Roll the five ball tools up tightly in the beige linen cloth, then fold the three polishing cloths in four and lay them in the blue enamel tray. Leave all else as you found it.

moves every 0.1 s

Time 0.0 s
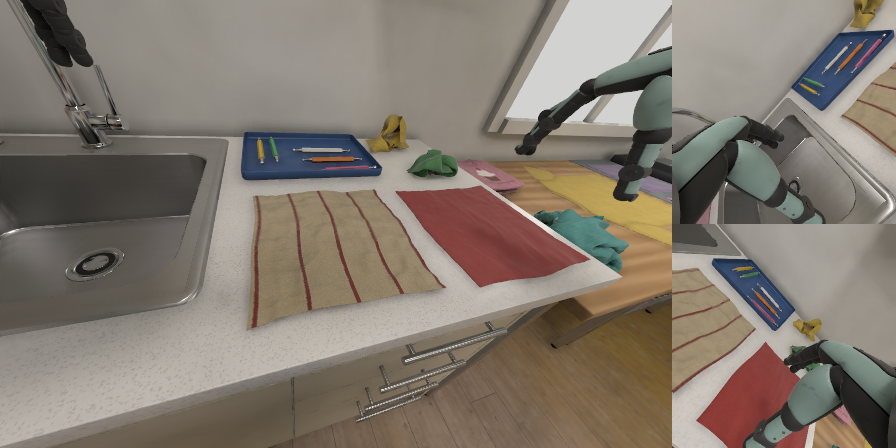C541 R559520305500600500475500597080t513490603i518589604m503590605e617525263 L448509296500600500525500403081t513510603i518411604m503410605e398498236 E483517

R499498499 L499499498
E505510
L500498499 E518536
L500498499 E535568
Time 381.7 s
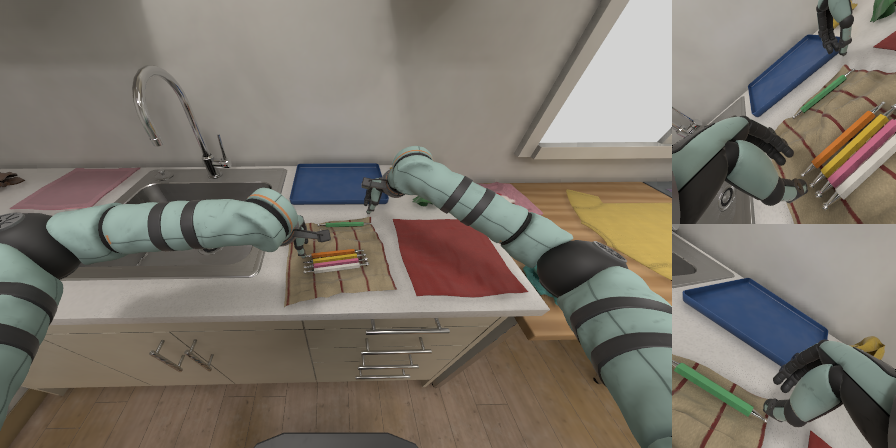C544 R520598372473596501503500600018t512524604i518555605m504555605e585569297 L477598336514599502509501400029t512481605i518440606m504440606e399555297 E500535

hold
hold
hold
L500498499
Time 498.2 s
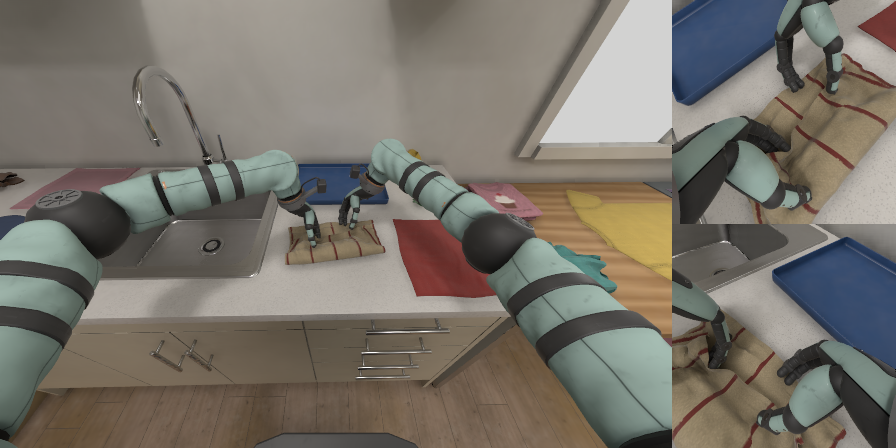C544 R505607365475577441462548579042t512512605i518567605m504566605e556563305 L484607349525580446495445417042t513488605i518433605m503434605e415551304 E500535

R501501498 L505498499
L505499499
L505499499
Rm500502501 L505498500
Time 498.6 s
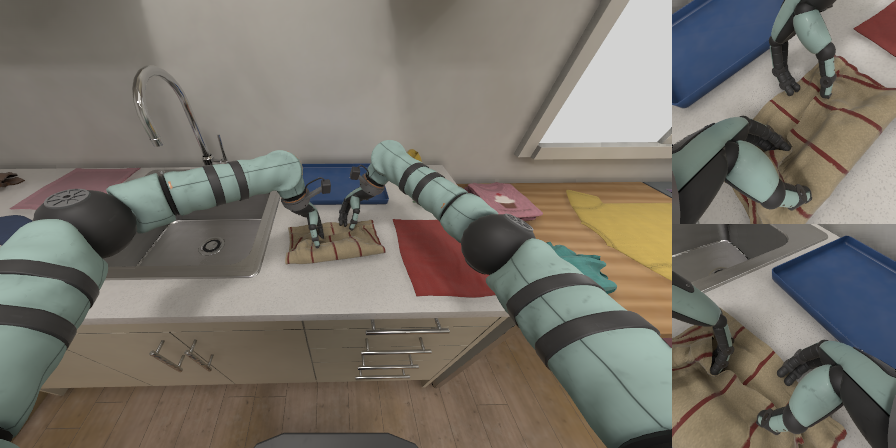C544 R505608365475577441462548579041t512512605i518567605m504565605e556563305 L486607349525580446495445417042t513488605i518433605m503434605e416551305 E500535

L506498500500501501500
Rm499503501 L506499499
L506499499
L505498500
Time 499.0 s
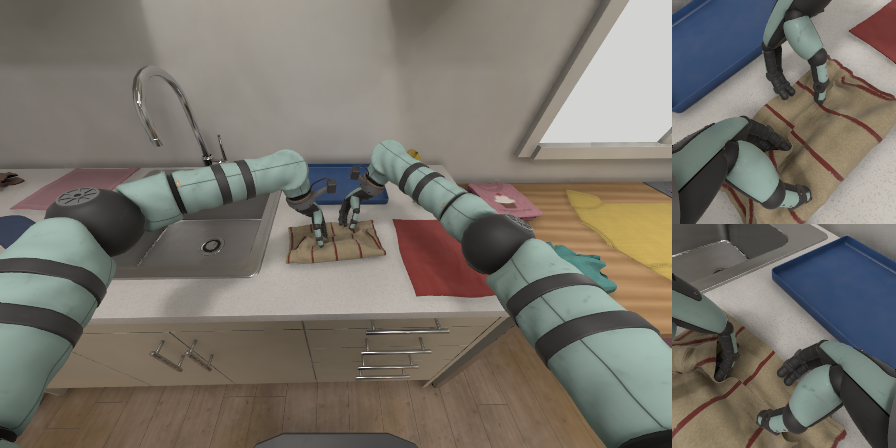C544 R505608365475577441462548579041t512512605i518567605m504565605e556563305 L488607349524580445494445417042t513488605i518433605m503434605e419551305 E500535

Rm499503501 L505498500
L506499499500500501500
Rm499504501 L506499499
L505498500
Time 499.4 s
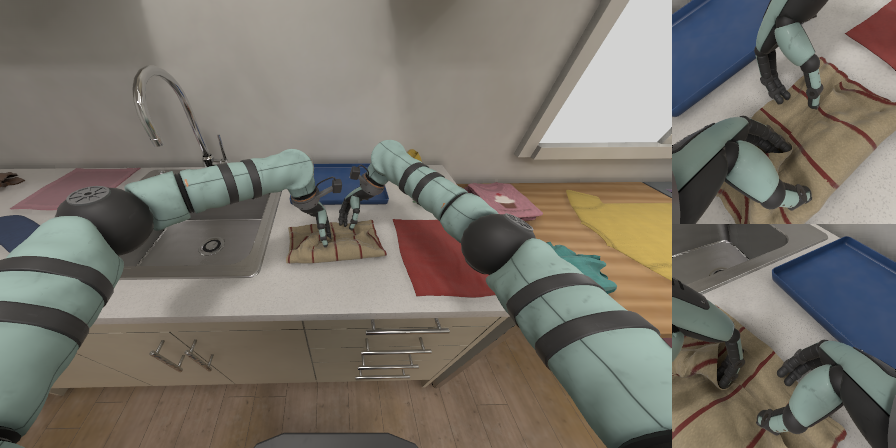C544 R505608365475577441462548579042t512512605i518567605m503565605e556563305 L490607349523580445495445417042t513488605i518433605m503434605e422551306 E500535

Rm500504501 L505498500500501500500
L506499500500501501500
Rm500505501 L505499500
L503498499
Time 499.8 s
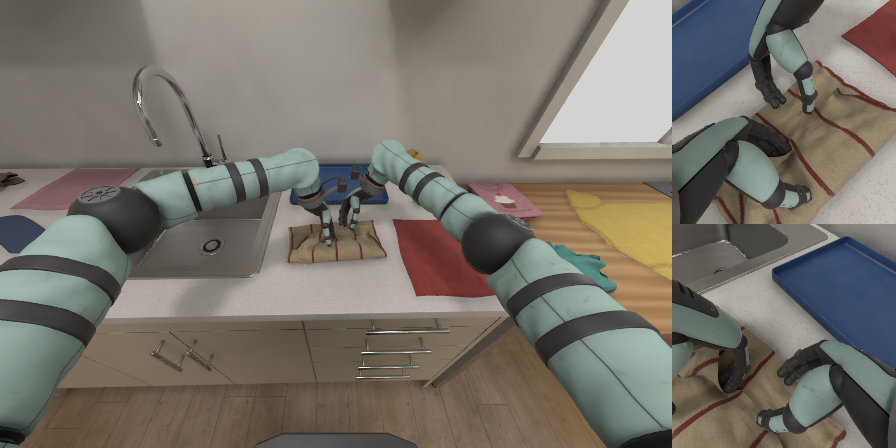C544 R505608365475577441462548579042t512512605i518567605m504566605e556563305 L493607350522581445495445417042t513488605i518433605m503434605e424551306 E500535

hold
hold
hold
Rm499505500 L499498498
L499497497
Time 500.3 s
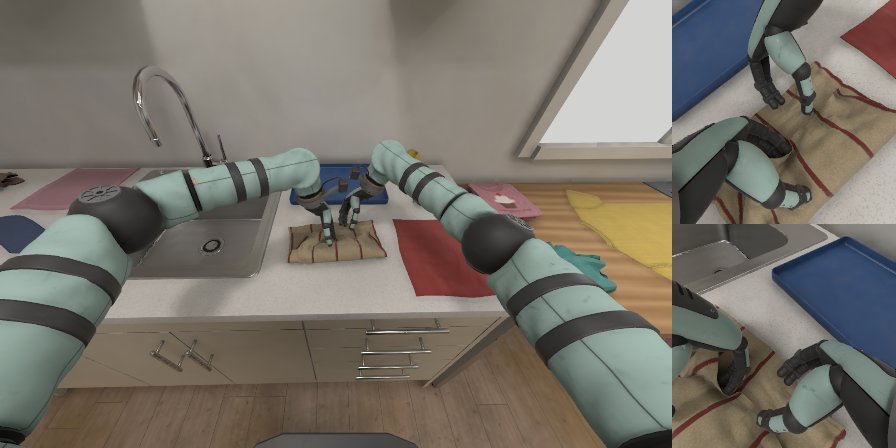C544 R505608365475577441462548579042t512512605i518567605m504566605e556563305 L493607350522581445495445417042t513488605i518433605m503434605e424551306 E500535

L498497496
Rm499505501 L498496496
L498496496
L499497496
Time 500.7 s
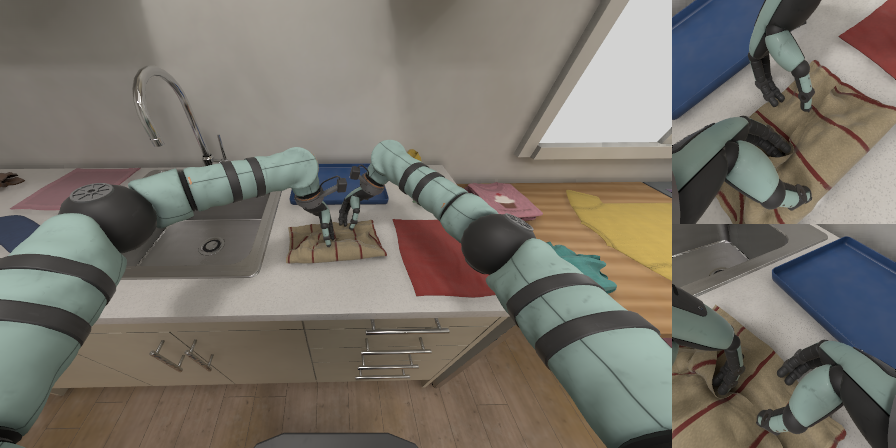C544 R505608365475577441462548579042t512512605i518567605m503567605e556563305 L492605348522581445495445417042t513488605i518433605m503434605e423550306 E500535

L499497496
L498496496
L498495496
L498495496
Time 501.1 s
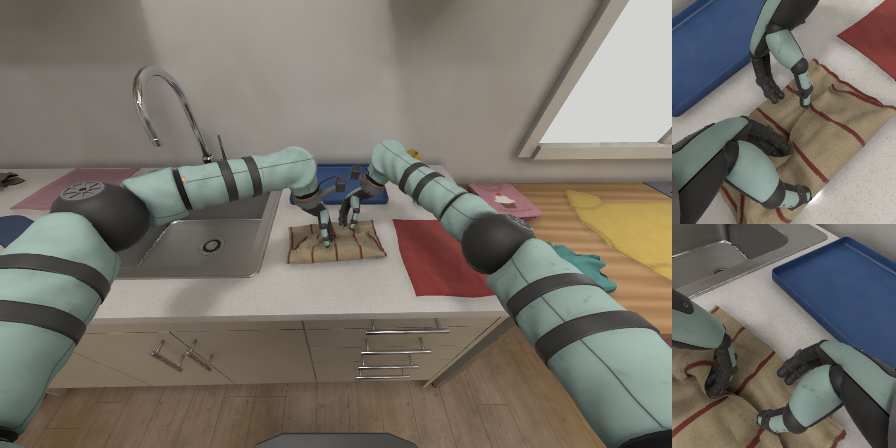C544 R505608365475577441462548579042t512512605i518567605m503567605e556563305 L492604347522581445495445417042t513488605i518433605m503434605e421549306 E500535

L498496496
L498496496
L498495496
L498496496
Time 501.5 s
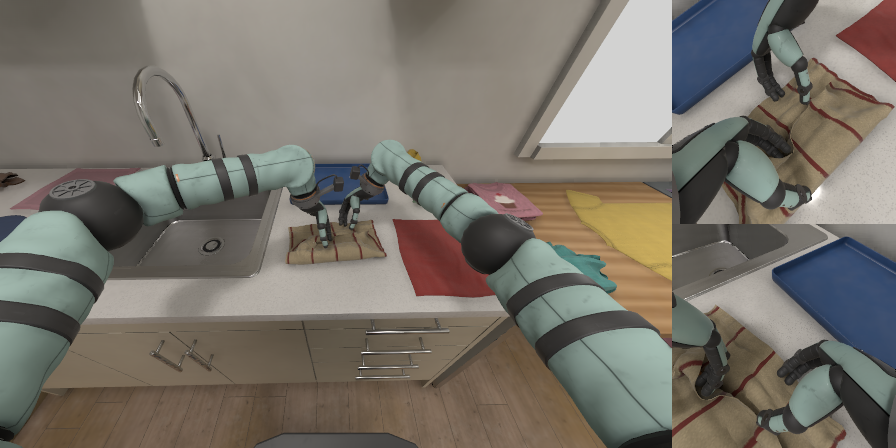C544 R505608365475577441462548579042t512512605i518567605m503567605e556563305 L491603346522581445495445417042t513488605i518433605m503434605e419548305 E500535

Rm500505502 L499497498
hold
hold
hold
L500499501
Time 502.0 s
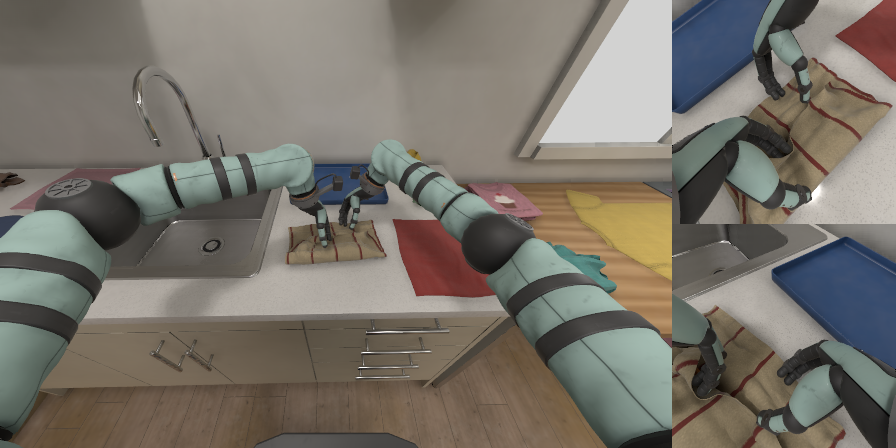C544 R505607365475577441462548579042t512512605i518567605m504566606e556563305 L490603345522581445495445417042t513488605i518433605m503434605e419548305 E500535

L501500503
L501501504
Rm499505500 L501501504
L502501503
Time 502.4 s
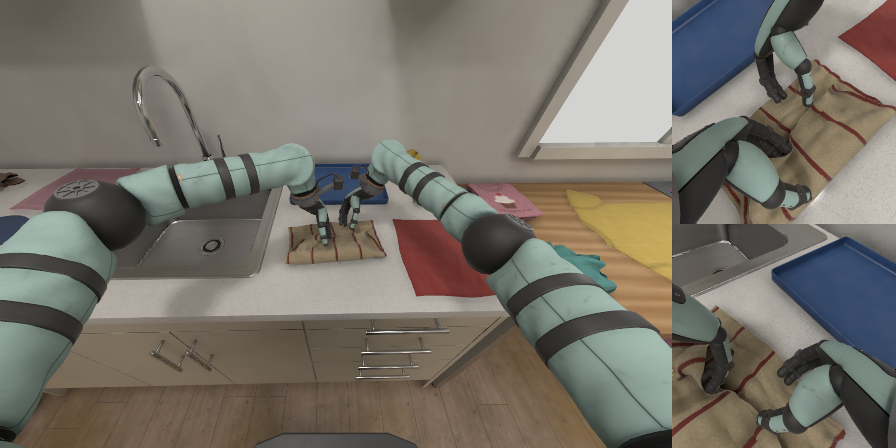C544 R505607365475577442462548579042t512512605i518567605m504566606e556563305 L491603347522581445495445417042t513488605i518433605m503434605e421549306 E500535

L503502502
R500500497 L503503502
L503504502
L503503501
